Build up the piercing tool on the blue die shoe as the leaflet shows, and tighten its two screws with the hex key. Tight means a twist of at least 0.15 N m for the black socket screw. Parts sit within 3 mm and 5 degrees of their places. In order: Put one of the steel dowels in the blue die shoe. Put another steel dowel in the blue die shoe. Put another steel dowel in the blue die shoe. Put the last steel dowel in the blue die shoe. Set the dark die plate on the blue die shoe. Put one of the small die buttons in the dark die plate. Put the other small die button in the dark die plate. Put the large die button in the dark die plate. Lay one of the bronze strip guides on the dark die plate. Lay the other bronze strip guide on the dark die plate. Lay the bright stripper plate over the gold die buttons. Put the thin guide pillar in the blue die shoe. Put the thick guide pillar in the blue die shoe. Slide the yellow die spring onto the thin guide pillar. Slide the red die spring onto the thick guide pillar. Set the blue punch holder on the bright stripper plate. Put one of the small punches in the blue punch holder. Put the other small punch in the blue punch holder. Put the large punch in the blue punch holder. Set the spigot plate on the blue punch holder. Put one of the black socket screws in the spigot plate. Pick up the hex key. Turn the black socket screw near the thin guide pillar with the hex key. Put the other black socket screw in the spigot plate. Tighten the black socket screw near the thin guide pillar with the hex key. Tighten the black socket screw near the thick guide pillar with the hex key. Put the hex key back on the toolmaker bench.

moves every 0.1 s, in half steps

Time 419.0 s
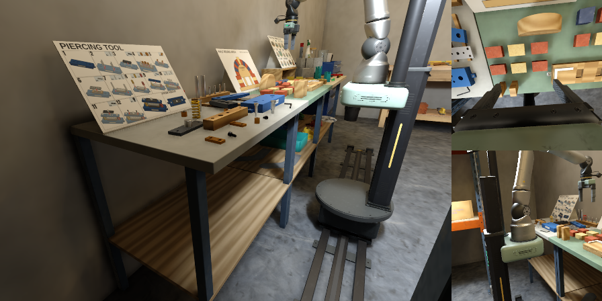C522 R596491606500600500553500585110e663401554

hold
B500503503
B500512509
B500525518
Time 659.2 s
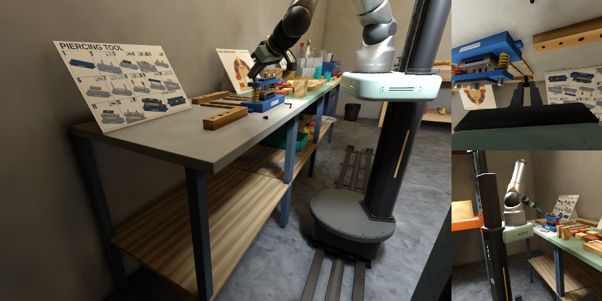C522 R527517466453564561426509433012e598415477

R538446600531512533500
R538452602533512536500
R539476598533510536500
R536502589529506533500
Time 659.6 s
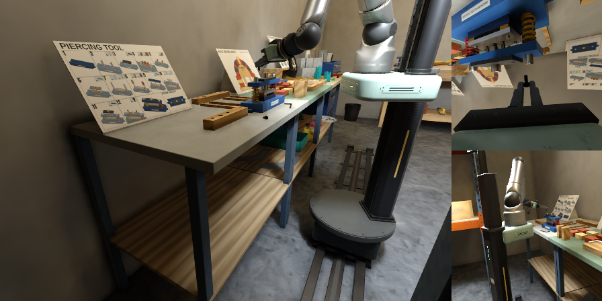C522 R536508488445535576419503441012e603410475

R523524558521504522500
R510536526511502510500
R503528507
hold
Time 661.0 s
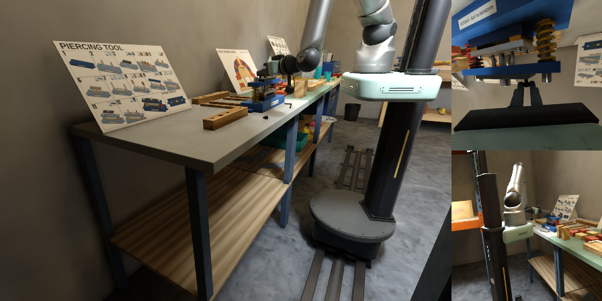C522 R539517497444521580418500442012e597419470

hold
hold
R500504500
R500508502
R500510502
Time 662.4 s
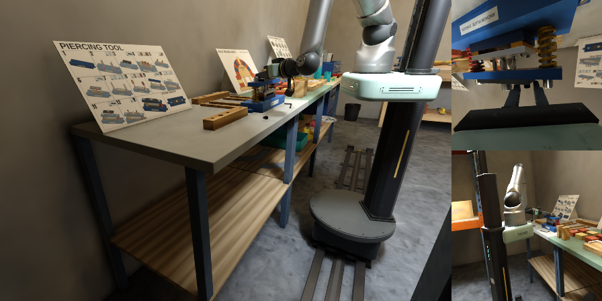C522 R539519497444521580418500442027e596421469

R500464500
R500448500
R500444500
R500456500
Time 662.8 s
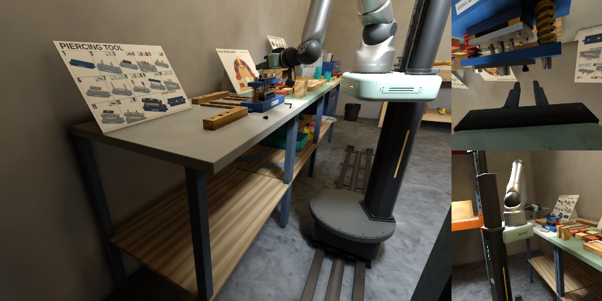C522 R539510497444521580418500442027e601414472

R500480500
hold
hold
B499497500
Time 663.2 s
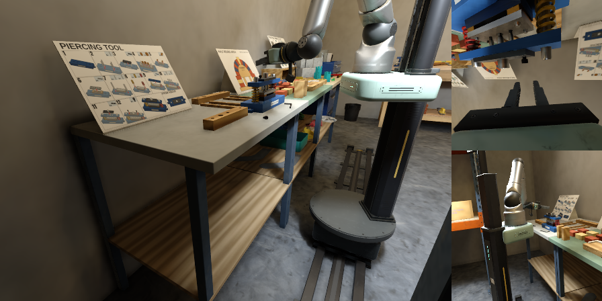C522 R539506497444521580418500442027e602412473

B495486500
B489472500
B483459501
B481452501
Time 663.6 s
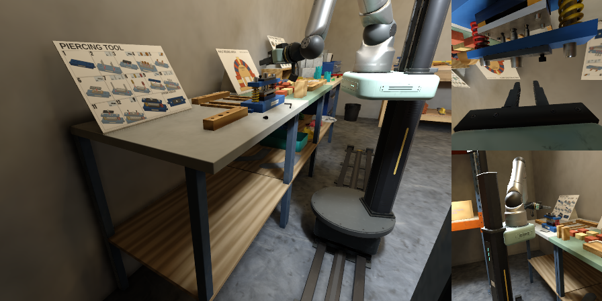C522 R545506507444521580418500442027e609412483

B481451501
B483455501
B486464501
B491478500
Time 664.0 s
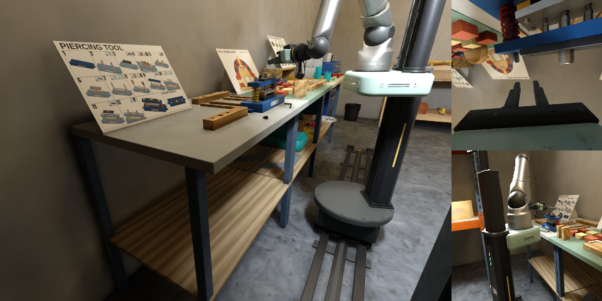C522 R557506525443521580418500442027e620412501

B497492500
hold
hold
hold
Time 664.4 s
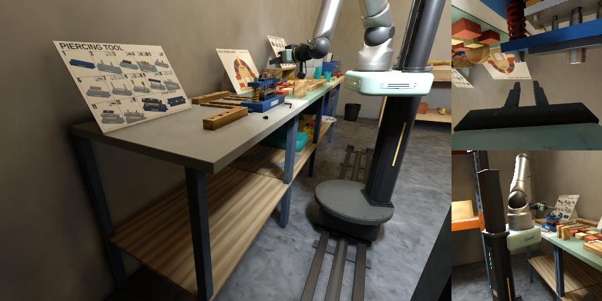C522 R558506526443521580418500442027e621412503

hold
hold
R509510495493494491489
R518520489489488482500
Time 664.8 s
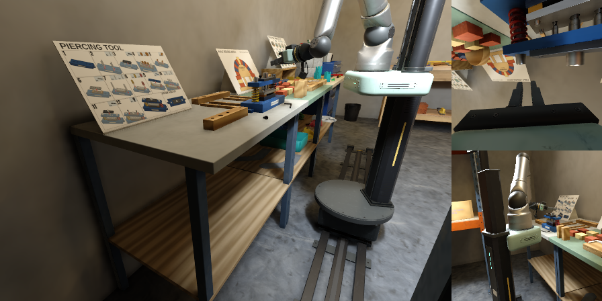C522 R559508526442526577420502440016e622411504

R525526484484480475500
R530536479479474470500
R536538480477470470500
R534538477478466472500
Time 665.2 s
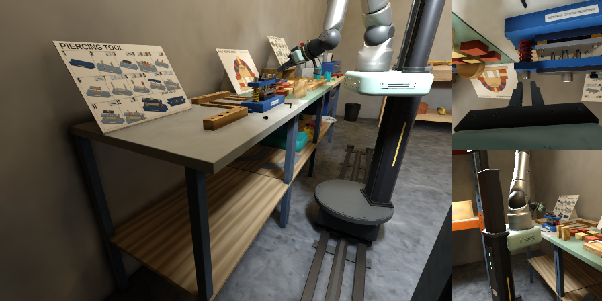C522 R566515521436550558436507424016e628404510

R533542475478464474500
R533550475480464476500
R534570475481462481500
R532584477482464485500
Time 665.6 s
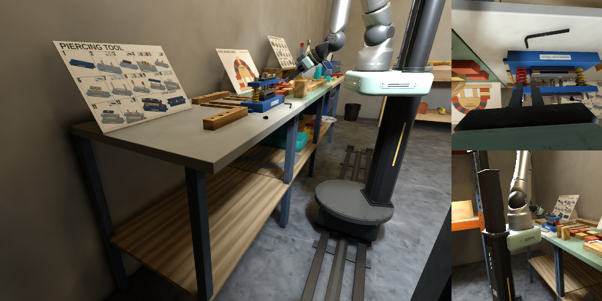C522 R573529516433567531461503408016e629401516

R521578485487478490500
R509560493493490495500
R502532498
R500510500
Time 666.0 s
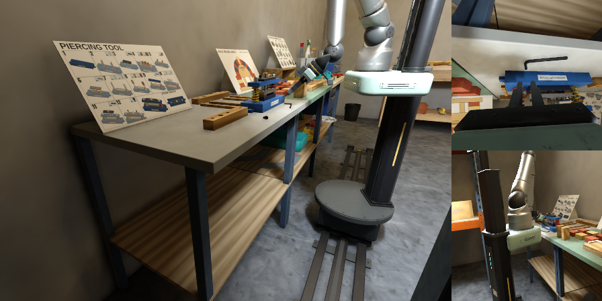C522 R575539514433571523468500405016e619409515

hold
hold
hold
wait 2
R500514500
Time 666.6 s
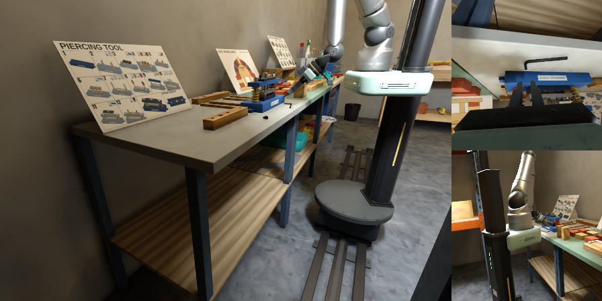C522 R575540514433571523468500405016e619409515

R498530500
R498540500
R500544502
R500534500
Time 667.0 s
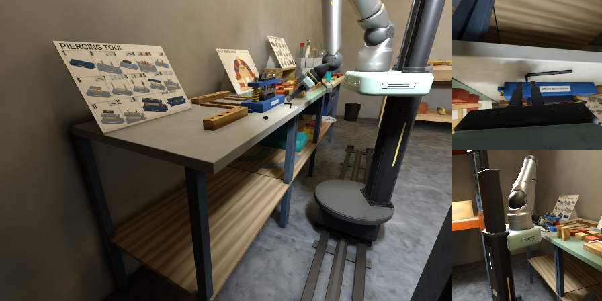C522 R575549514433571523468500405016e612417513

R500522500
R500510500
hold
hold
hold
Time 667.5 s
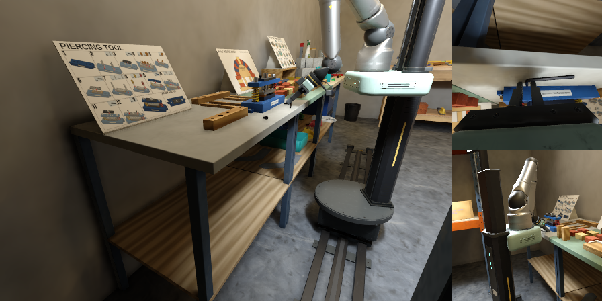C522 R575551514433571523468500405016e609419512

R500500500500500500484
hold
hold
hold
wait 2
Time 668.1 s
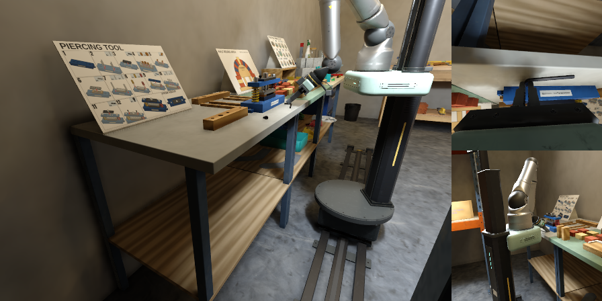C522 R575551514433571523468500405006e609419512

R500478500500500500504
R500450500
R500420500496500497500
R496402501495500491500
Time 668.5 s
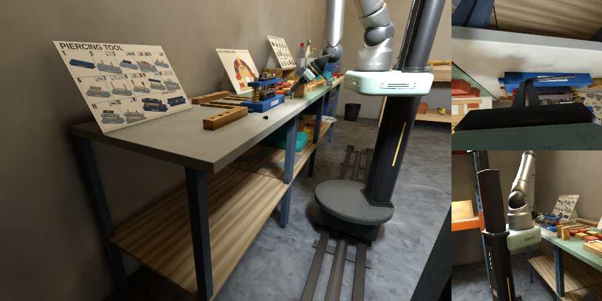C522 R575540514434571522468500405006e618409516

R489402504491502482500
R485410506488504476500
R485430506486502473500
R488456500485502477500
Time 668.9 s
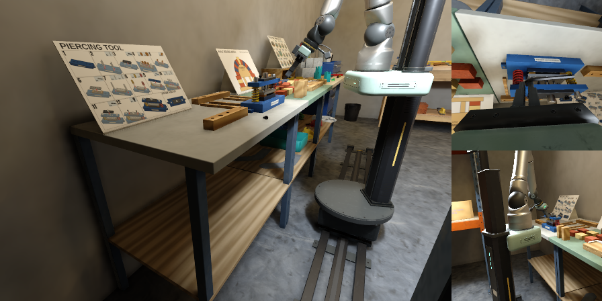C522 R572520515448584515466496406006e641392525

R486474502487502480500
R486476502489502480500e505494541
R488476502487502478500e495498556
R485482506484502473500e482504562
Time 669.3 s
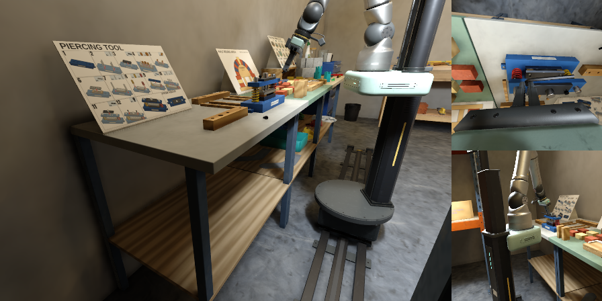C522 R569515516463593508463493407006e644391534

R483488503483502467500
R481490503480504462500
R479492503477504456500
R477496504476504451500
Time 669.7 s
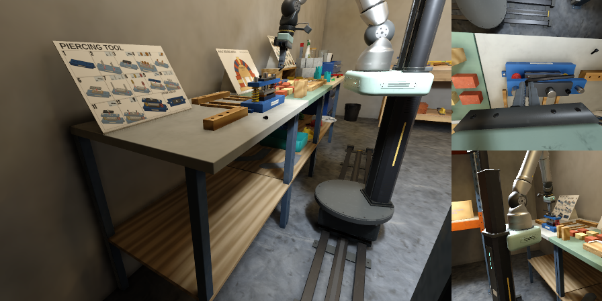C522 R565512517488599496459491409006e634395549

R473498506474506449500
R475498506476506447500
R475498506478504448500
R473500506478504448500
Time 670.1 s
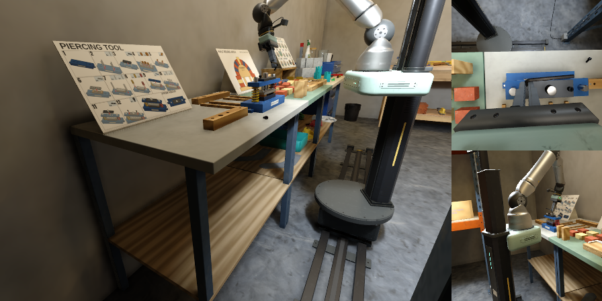C522 R558511518531592475451493413006e616411561

R472502508479506446500
R474508508482504450500
R481520505488502462500
R489526502492502474500
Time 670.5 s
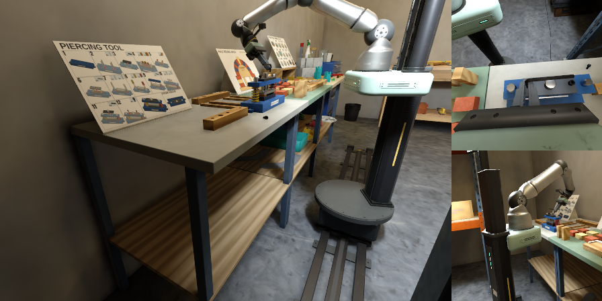C522 R553513519556574464448499415006e600433564

R496518499
hold
hold
hold
hold
